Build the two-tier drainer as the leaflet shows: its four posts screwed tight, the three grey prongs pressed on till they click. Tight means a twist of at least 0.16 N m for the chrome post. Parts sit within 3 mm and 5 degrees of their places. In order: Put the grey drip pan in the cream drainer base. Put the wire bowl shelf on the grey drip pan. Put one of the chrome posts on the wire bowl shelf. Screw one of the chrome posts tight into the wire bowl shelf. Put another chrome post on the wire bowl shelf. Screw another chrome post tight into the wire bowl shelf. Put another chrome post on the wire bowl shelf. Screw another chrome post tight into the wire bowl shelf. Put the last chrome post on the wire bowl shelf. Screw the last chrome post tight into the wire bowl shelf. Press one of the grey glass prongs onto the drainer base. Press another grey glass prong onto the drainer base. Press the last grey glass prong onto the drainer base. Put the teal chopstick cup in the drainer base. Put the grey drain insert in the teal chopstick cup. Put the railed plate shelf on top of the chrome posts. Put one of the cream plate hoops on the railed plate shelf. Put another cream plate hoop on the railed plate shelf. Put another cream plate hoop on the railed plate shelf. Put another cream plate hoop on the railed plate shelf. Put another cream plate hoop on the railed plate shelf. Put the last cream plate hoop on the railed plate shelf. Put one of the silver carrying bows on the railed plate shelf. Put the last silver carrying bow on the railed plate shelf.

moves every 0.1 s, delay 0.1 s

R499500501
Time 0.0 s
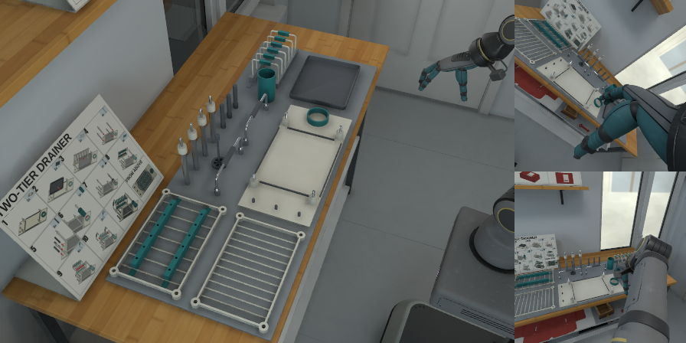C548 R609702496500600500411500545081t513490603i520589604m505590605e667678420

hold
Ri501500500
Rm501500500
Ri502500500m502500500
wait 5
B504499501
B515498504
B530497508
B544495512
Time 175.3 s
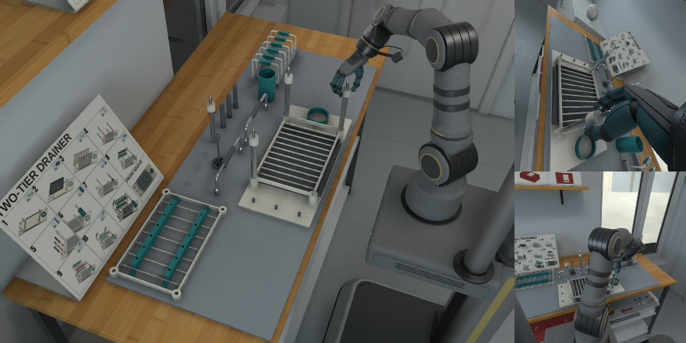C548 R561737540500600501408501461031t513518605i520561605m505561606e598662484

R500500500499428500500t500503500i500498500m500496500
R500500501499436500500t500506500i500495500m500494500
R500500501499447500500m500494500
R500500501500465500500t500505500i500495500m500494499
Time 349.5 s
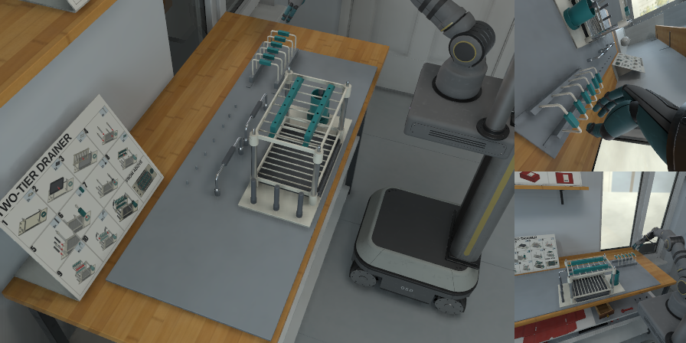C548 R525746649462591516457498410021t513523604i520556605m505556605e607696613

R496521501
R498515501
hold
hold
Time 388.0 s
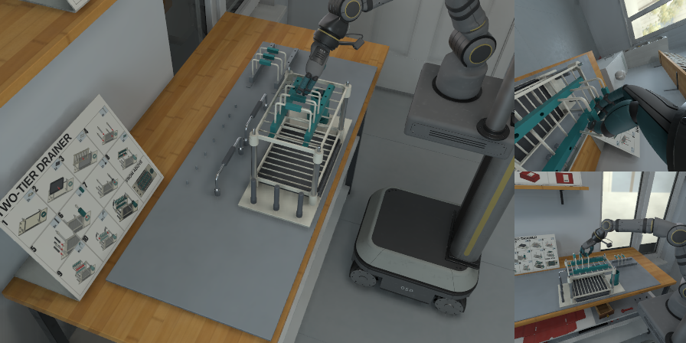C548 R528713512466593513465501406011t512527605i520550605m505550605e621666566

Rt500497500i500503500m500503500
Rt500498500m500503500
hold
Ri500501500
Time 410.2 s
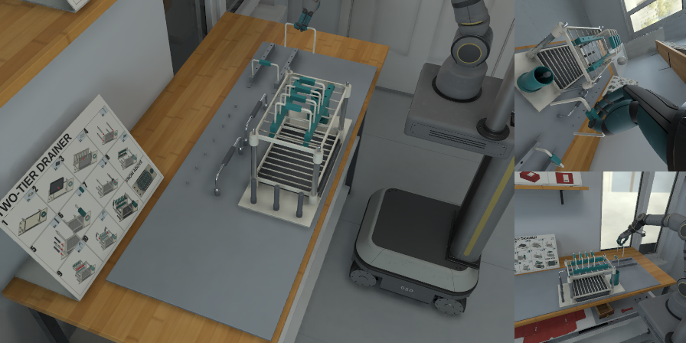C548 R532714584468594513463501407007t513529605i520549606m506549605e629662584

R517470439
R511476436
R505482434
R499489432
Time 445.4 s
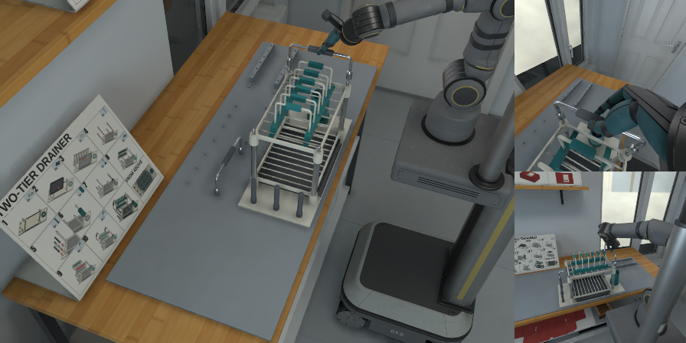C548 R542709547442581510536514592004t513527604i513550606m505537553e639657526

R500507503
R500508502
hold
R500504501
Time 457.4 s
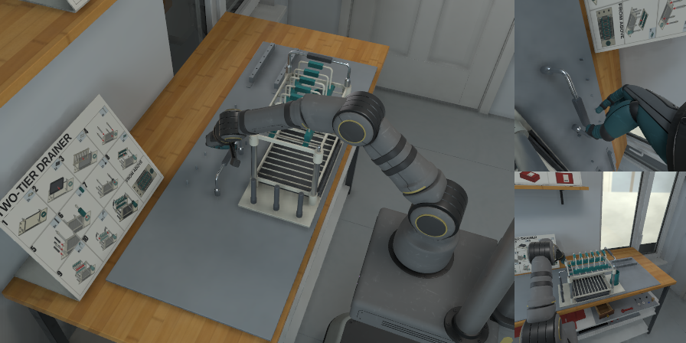C548 R479759505539581545410524535015t513520604i513559606m505536562e550680448

R500524500
R500518500
hold
hold
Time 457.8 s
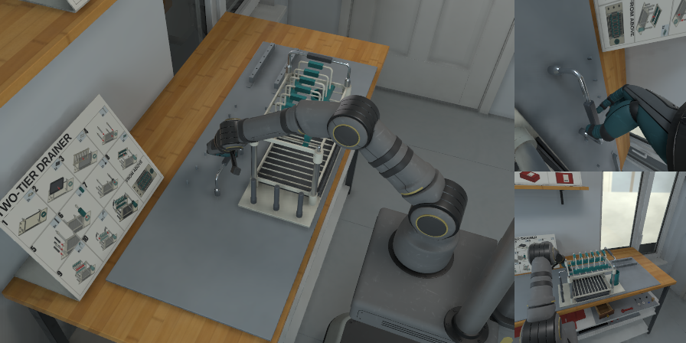C548 R479765505539580545410524535015t513520604i513559606m505536562e547683448

Rt500502500i500496500
Rt500505500i500494500
Ri500494499
Rt500504500i500493499
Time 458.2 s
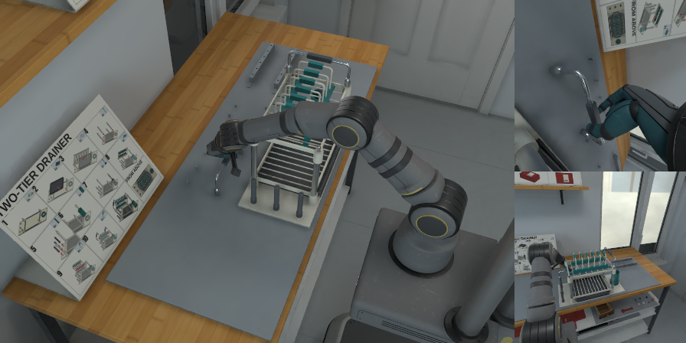C548 R479767505539581545410524535010t513523604i513555606m505536562e547683448

Rt500504500i500494500
Rt500504500
Rt500501499i500499499
Rt500505498i501495497m500500499
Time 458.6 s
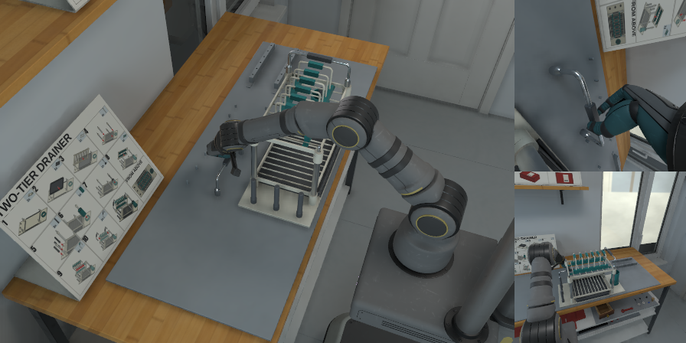C548 R479766505539581545410524535006t513525605i513550606m505536562e547683448

Rt500507498i501493497m500500497
hold
Rt500507498m500500497
Rm500500497
hold
Ri501493498m500500497
hold
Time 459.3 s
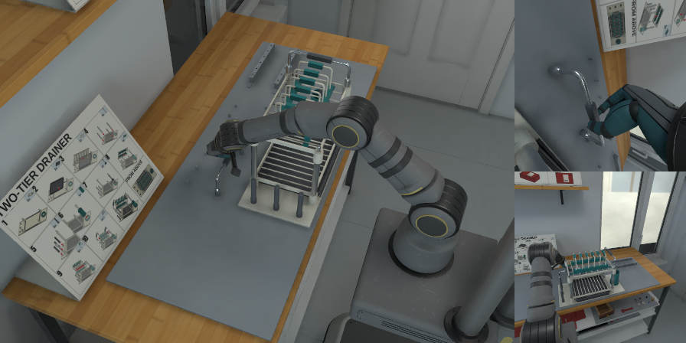C548 R479767505539581545410524535004t513527604i513550605m506537557e547683448

R500498501
R501488501m500500498
R500477500
R500466500
R499458499501500501500m500501498
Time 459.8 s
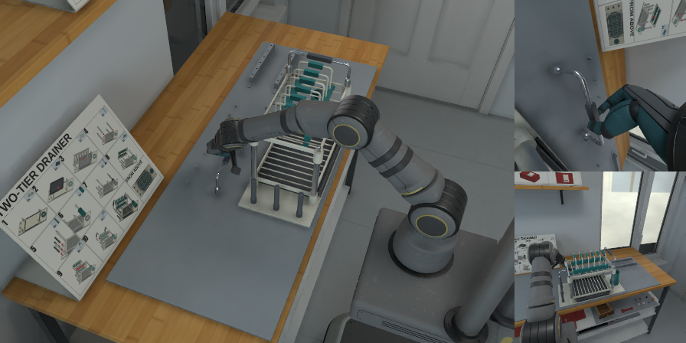C548 R479764505539581545410524535004t513527604i513550605m506537554e548682448

R497447498501500502500
R495437496502500503500e518481496
R494428494502500504500
R494424494502500504500
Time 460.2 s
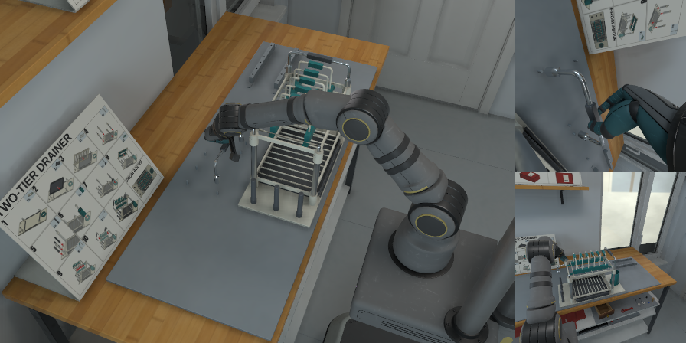C548 R478750505537581545409522535004t513527604i513550605m506538553e552677446

R493421494502500505500
R493422494502500505500
R495426493502498505500
R498433492501496504500
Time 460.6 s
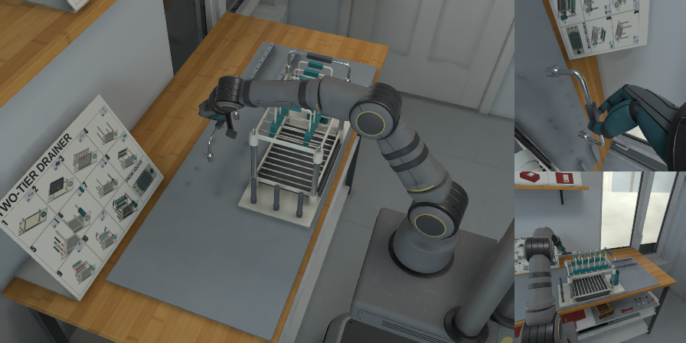C548 R476727503533582547408517536004t513527604i513550605m506538552e557672445

R504444492501492504500
R509455491501488503500
R515469491500483502500
R520480490500479501500
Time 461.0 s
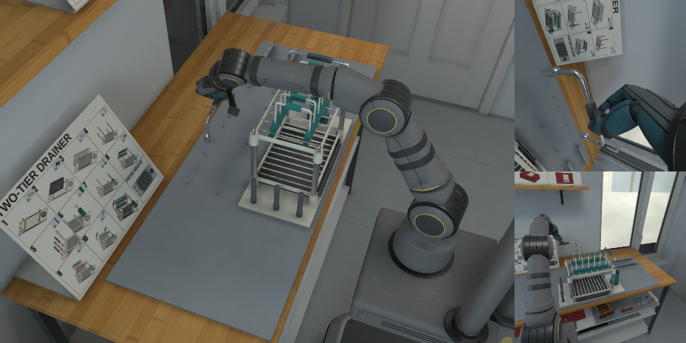C548 R476709500527582550405513530004t513527604i513550605m506538552e562668443

R524489490500476501500
R527494490500474500500
R529497490500473500500
R529499490500473500500
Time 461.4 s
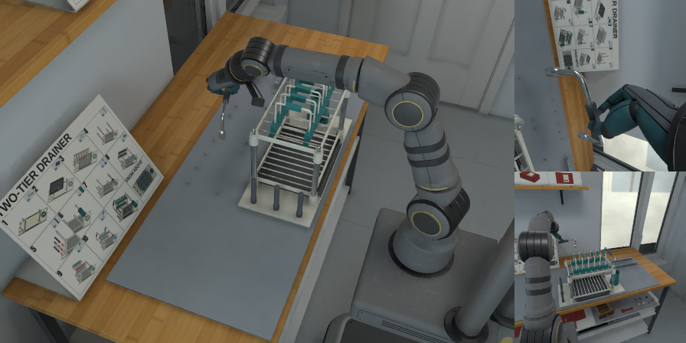C548 R482704497513582555401512507004t513527604i513550605m506538552e573662440

R529499490500472500500
R529500491500472500500
R529499491500472500500
R529499491499472500500
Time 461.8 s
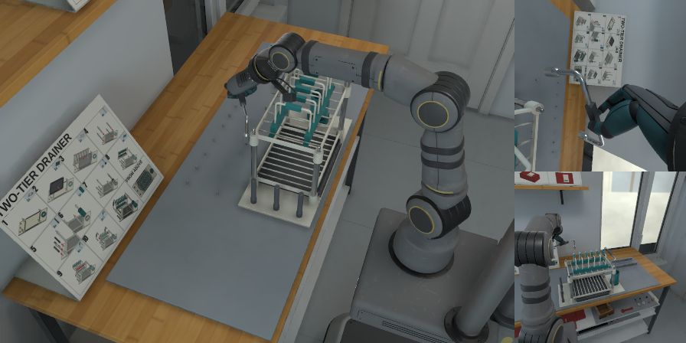C548 R490704494497582557403512478004t513527604i513550605m506538552e583659435

R528499491499472500500
R528499491500472500500
R528498491500472500500t502506499
R528498492500472500500
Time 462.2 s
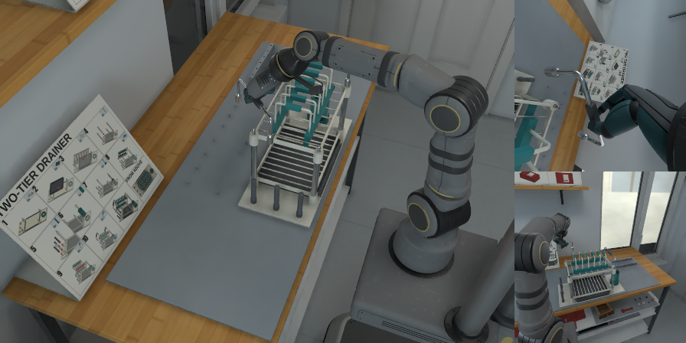C548 R499704491481582554413512452004t513527604i513550605m506538552e588657430

R528499492499472500500
R528499492499472500500
R528499492499472500500
R528499492499472500500
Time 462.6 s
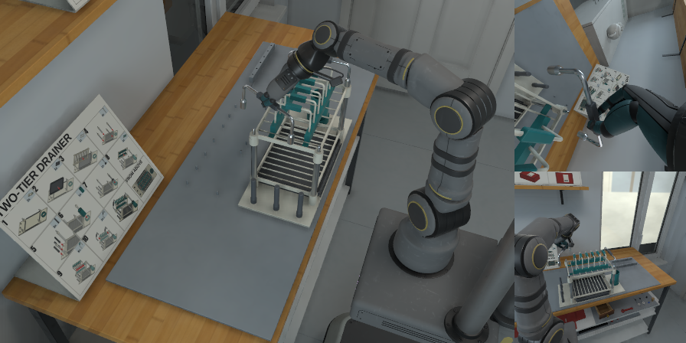C548 R507703488467582546430512429005t514527604i513550605m506538552e590657428

R526500492500473499500
R524501493500476499500
R518505495500481499500
R514508497499486499500
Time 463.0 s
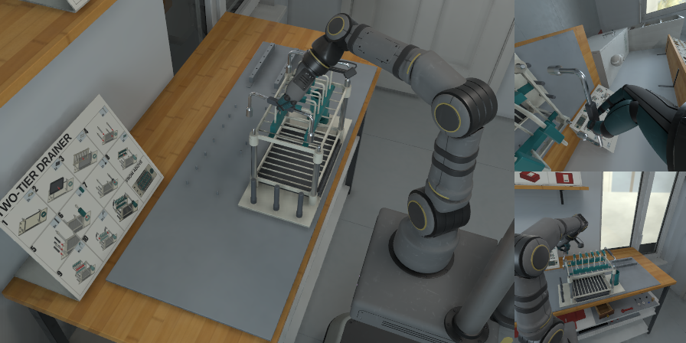C548 R514703485455582536453512413005t514527604i513550605m506538552e590657429

R508513498
R505515499
R502512500
hold
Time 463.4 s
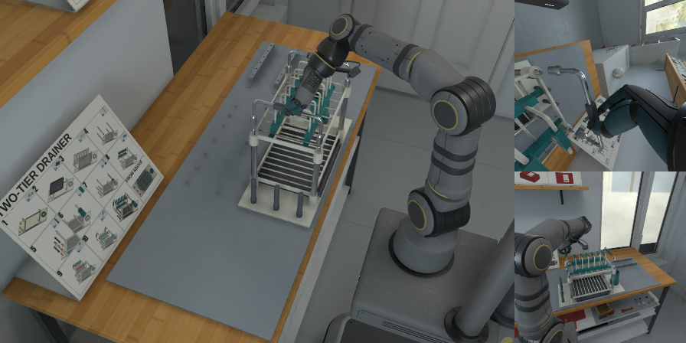C548 R518706484452582530463511408005t514527604i513550605m506538552e590657431

R500503501t499507498i501492497
hold
hold
hold
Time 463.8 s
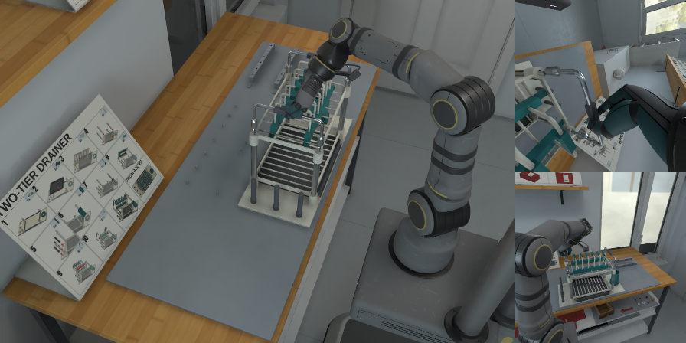C548 R518708484452583529464511408004t513527604i513549605m506538552e590657431

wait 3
R499500501
hold
Rt502507498i501493498
hold
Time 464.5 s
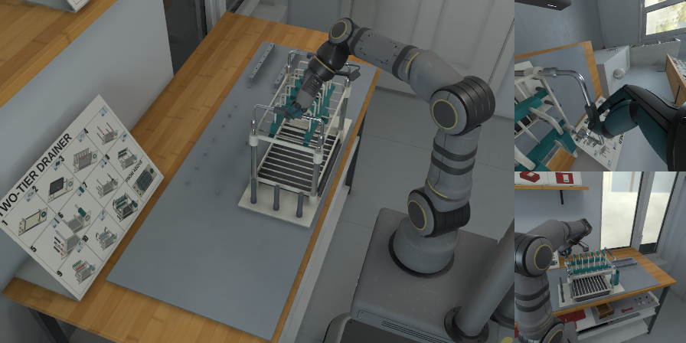C548 R518708484452583529464511408004t512527604i513549605m506538552e590657431

hold
R499501500502500500500
R499503499503501500500
R498504499504502500500
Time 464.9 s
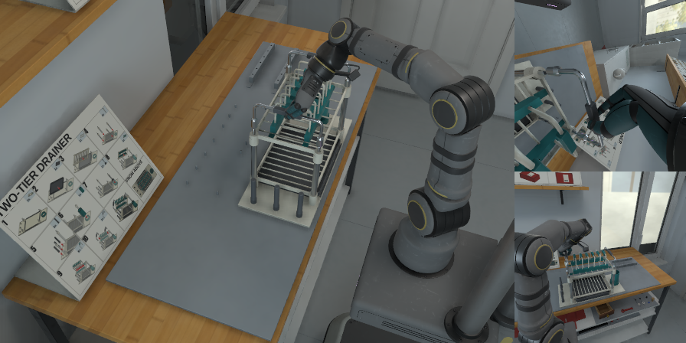C548 R518708484452583529464512408004t514527604i513550605m506538552e590657431

R499506498504502500500
R499507499
R499508499
R499507500
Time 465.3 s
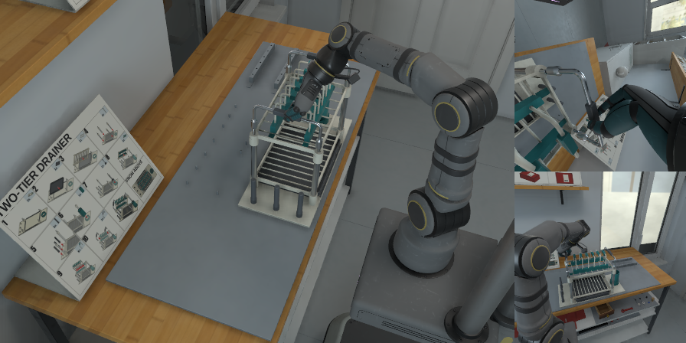C548 R517710484452581533462515409004t514527604i513550605m506538552e591657429

hold
hold
hold
hold
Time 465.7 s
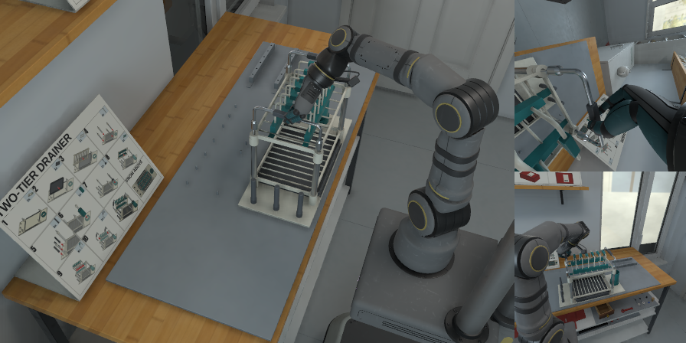C548 R517711484452581534462516409004t513527604i513549605m506538552e591657429

R499498501
R499494501
R499493501
hold
hold
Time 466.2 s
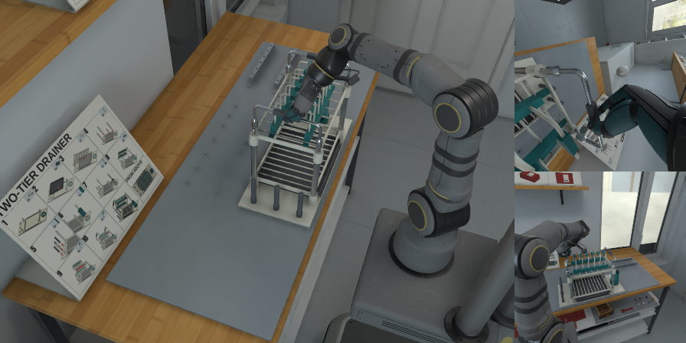C548 R517710484452581534462516409004t514527604i513549605m506538552e591657429

hold
Rt499507499
hold
hold
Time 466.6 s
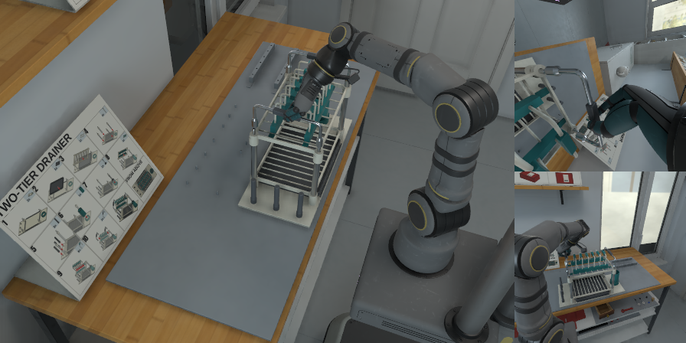C548 R517709484452581534462516409004t513527604i513549605m506538552e591657429

hold
hold
R500500501500499501500
R500501501499498501500
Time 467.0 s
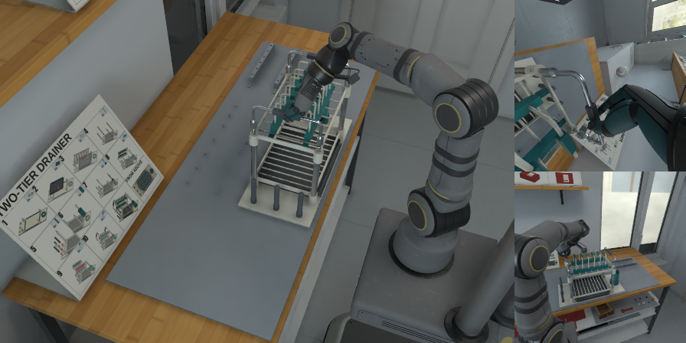C548 R517709484452581534462516409004t513527605i513550605m506538552e591657429

R501501502498497502500
R501502502497497502500
R501502502497497502500
R500502501497497502500t501507498
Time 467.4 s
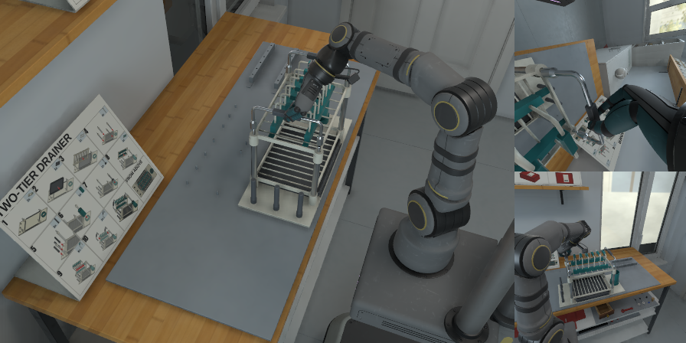C548 R517710484450581532464514408004t513527605i513550605m506538552e590657430

R500504501
R500507501
hold
R500504500500499500500
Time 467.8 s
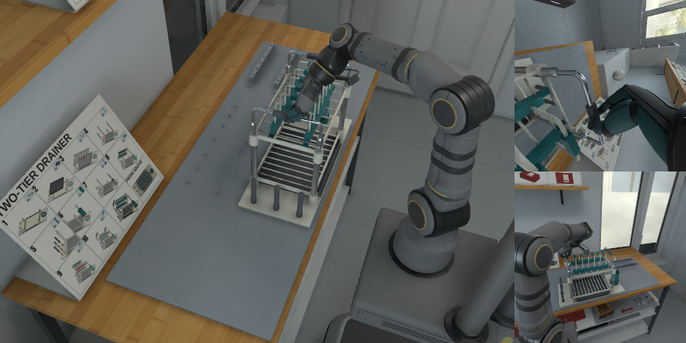C548 R517711484448581528466511407004t513527605i513550605m506538552e590657431

hold
hold
hold
R499498501
R499494501
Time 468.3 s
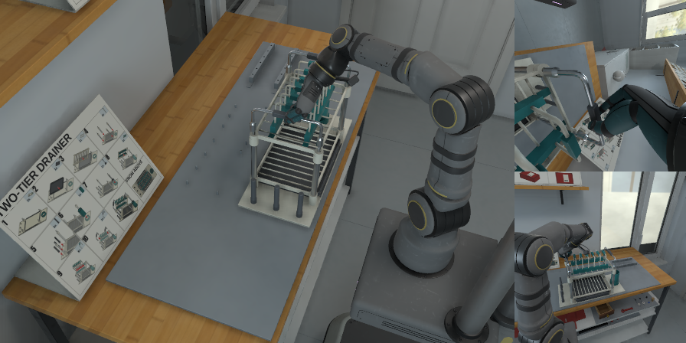C548 R517711484448580528467511406004t512527605i513550605m506538552e590657431

R499494501
hold
R500497500
hold
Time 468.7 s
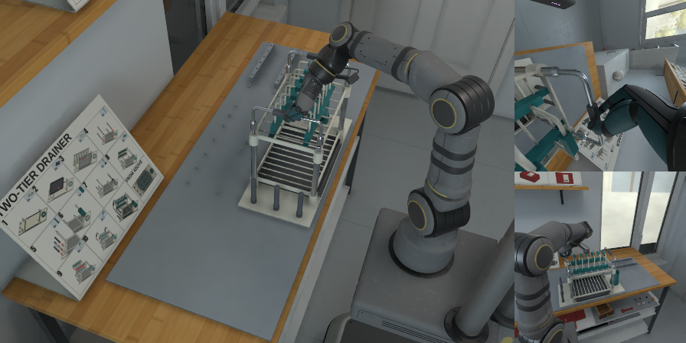C548 R517710484448581528467511406004t513527605i513550605m506538552e590657431

hold
hold
hold
R500500500499501500500
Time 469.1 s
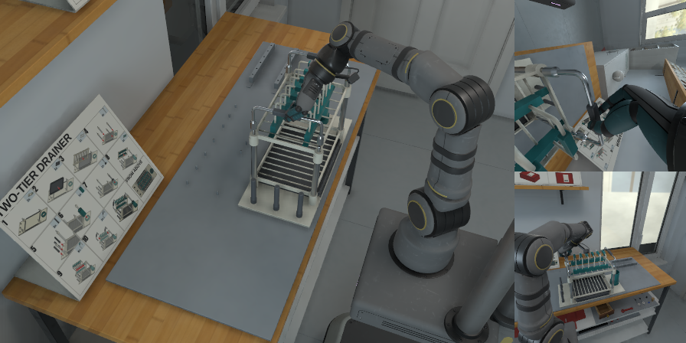C548 R517710484448581528467511406004t513527605i513550605m506538552e590657431

R500501500499503501500t502507498
R500502500
R500503500499503501500
R500505500
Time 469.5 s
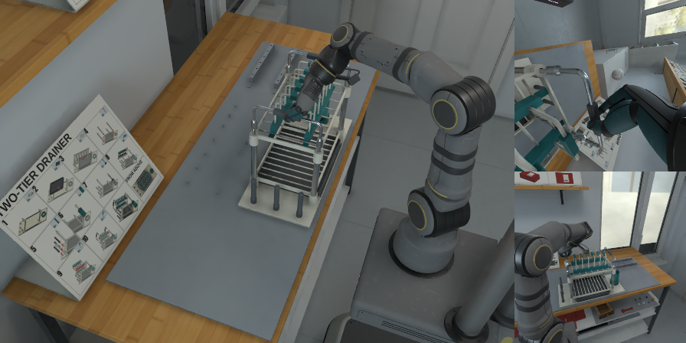C548 R518710484448580529465510407004t514527605i513550605m506538552e590657431

R500506501
R500506501
hold
hold
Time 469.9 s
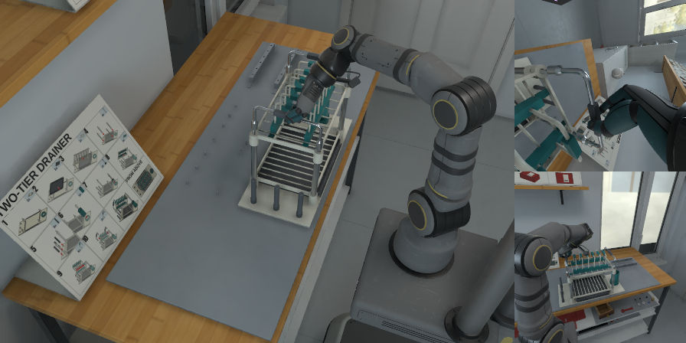C548 R518711484448580529463509407004t513527604i513550605m506538552e590657431

hold
R499502501
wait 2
R499498501
R499495500
R499494500
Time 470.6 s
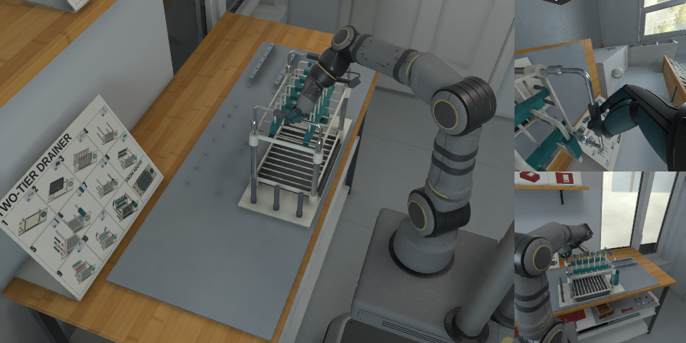C548 R518711484448580529463509407004t514527605i513550605m506538552e590657431

hold
hold
R500499501
hold
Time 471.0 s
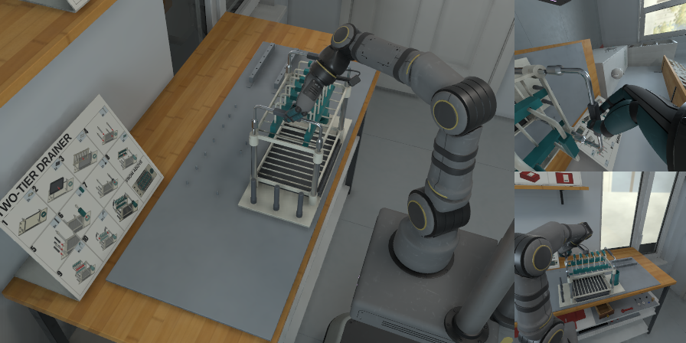C548 R517710484448580529463509407004t514527605i513549605m506538552e590657430

hold
hold
hold
R499500501500498501500t499507498
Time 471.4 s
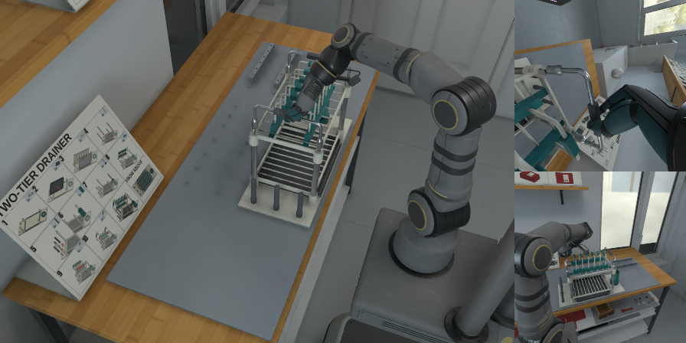C548 R518710484448580529463509407004t514527605i513549605m506538552e590657430

R500500501500497501500
R500501501500496501500
R500502501500496500500
R500503501500496500500
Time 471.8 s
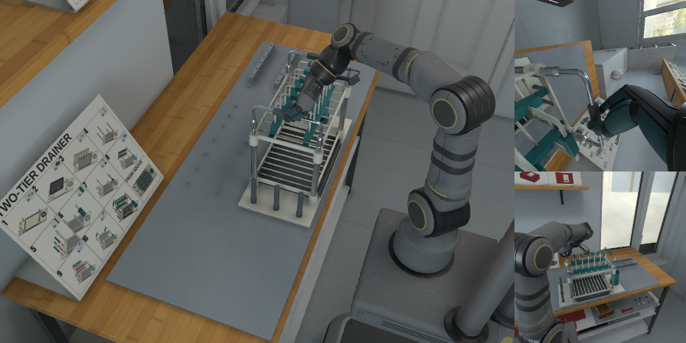C548 R518710484446580527466509406004t513527604i513550605m506538552e590657431

R499505501
R499506501
hold
R500503500
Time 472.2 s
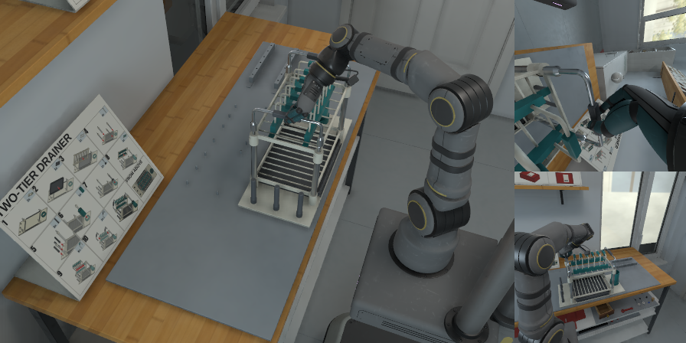C548 R517712484446580526469509405004t513527604i513550605m506538552e589657432

hold
hold
hold
R500497501
R500494501
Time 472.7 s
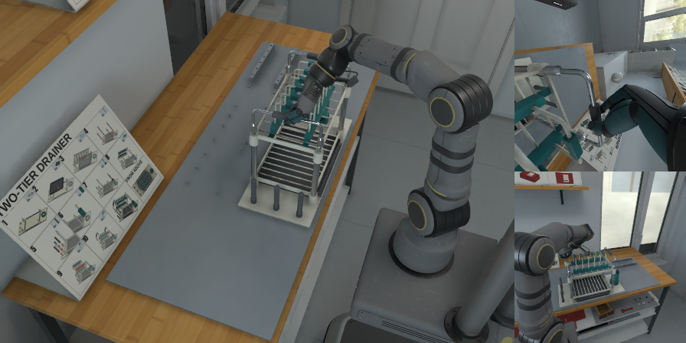C548 R517712484446580526469509405004t512527604i513550605m506538552e589657432

R500491501t502507498
R500490500
R500492500
hold
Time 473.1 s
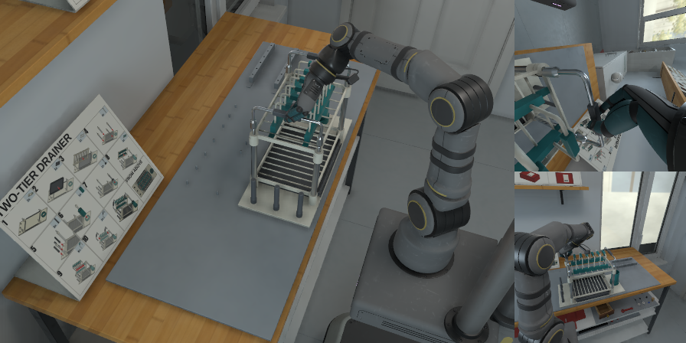C548 R518710484446580526469509405004t513527604i513550605m506538552e590657432

hold
hold
hold
hold
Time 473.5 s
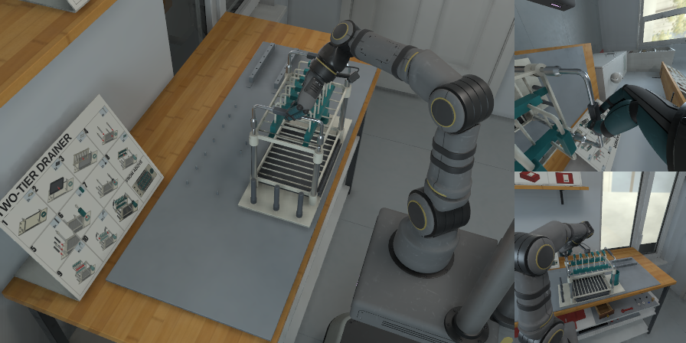C548 R518709484446580526469509405004t513527604i513550605m506538552e590657432

hold
R499501501499501501500
R499503501498502501500
R499504501497502501500
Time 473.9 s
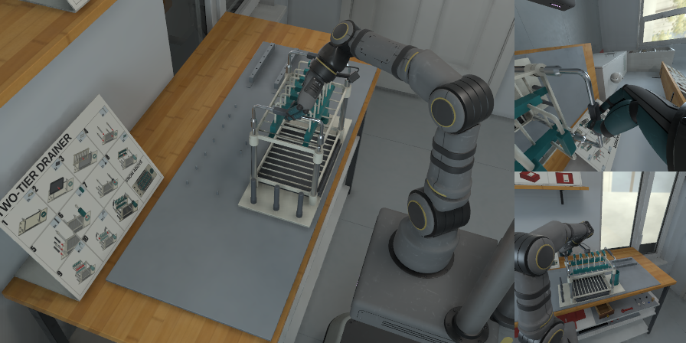C548 R518709484446580526469509405004t513527604i513550605m506538552e590657432

R500506501497502501500
R500507501
R500508501
hold
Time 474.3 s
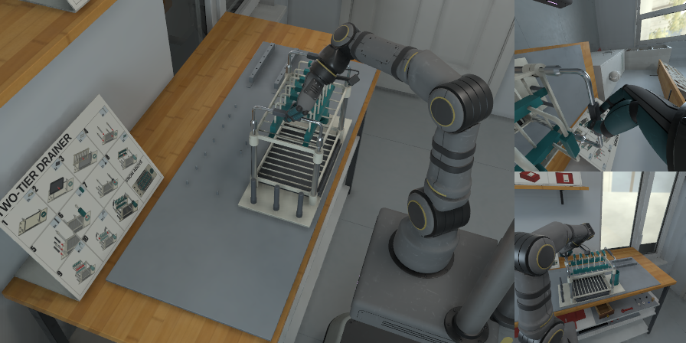C548 R517711484445580525467506406004t513527604i513550605m506538552e590657433

hold
hold
hold
R499500500
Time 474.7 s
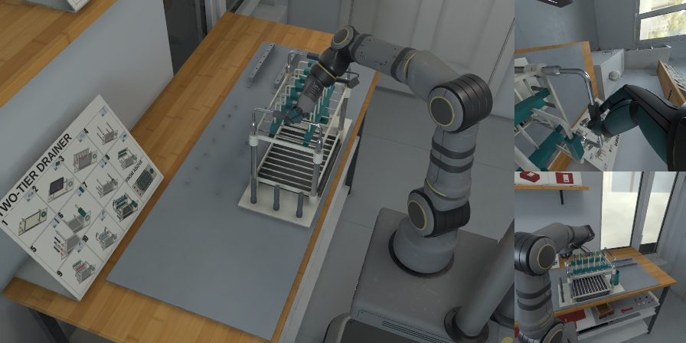C548 R517712484445580524466506406004t513527604i513550605m506538552e589657433

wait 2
R500503500
R500507501
R500509501
R500509501t500505498i501495498
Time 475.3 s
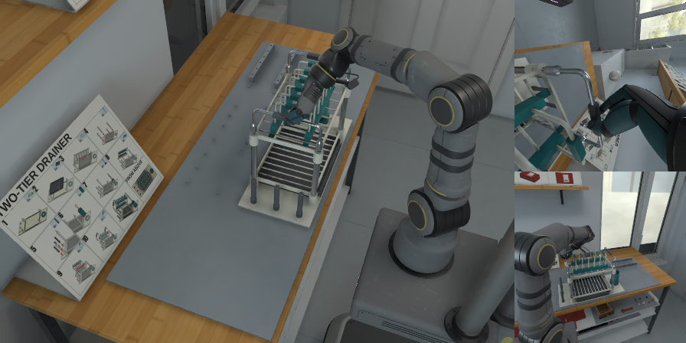C548 R517713484445580525466506406004t513527604i513550605m506538552e589657433

R500507500t500502500i500498500
Rt500499500i500501500
Rt500499500i500501500
Rt500498500i500502500
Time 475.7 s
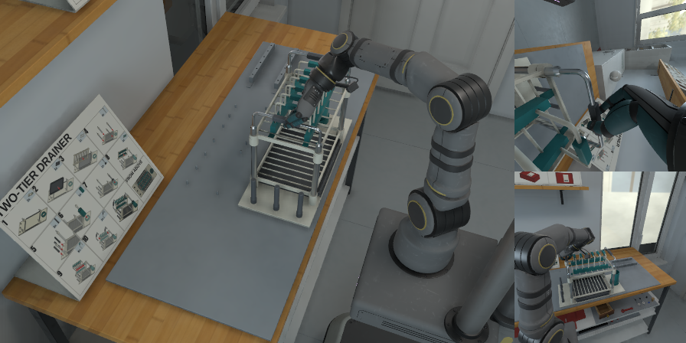C548 R517715484445580524466506406005t513526605i513550605m506538552e589657433

Rt500498500i500502500
Rt500495500i499506500m500500501
Ri500506500m500500502
Rm500499506
Ri500502500m500500505
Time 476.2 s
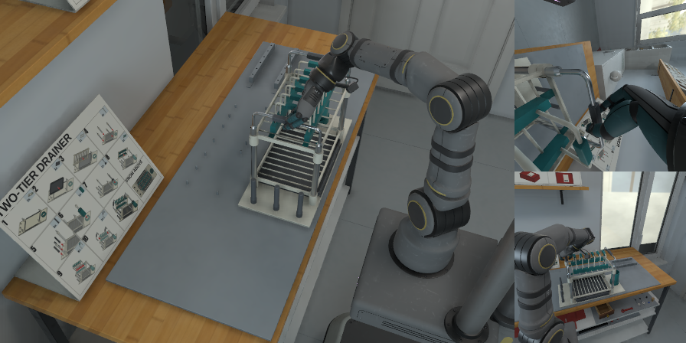C548 R517716484445580524466506406013t513522605i513556605m506538553e589657433

Rm500500505
Rm500500505
Rm500499503
Rm500500502
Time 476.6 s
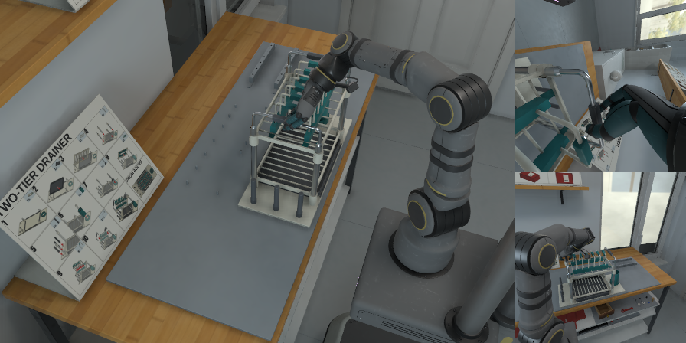C548 R517716484445580524466506406015t513520604i513558605m506537561e589657433

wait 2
R499485501
R499471500
R497458495500502498500
R494455489499505496500
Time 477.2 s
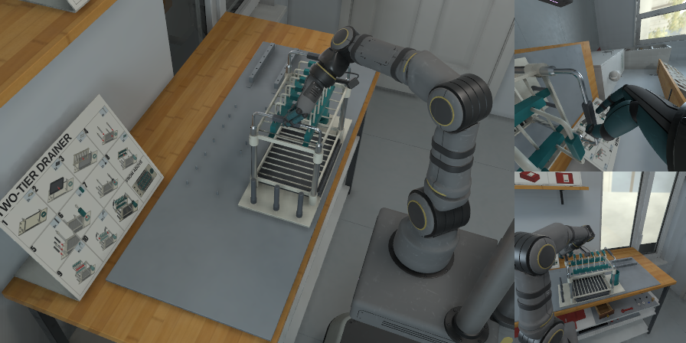C548 R517711484445580525466506406015t513520605i513558605m506537562e589657433

R489459478498509492500
R484465469498513489500
R480473460497516487500
R477478455497519486500
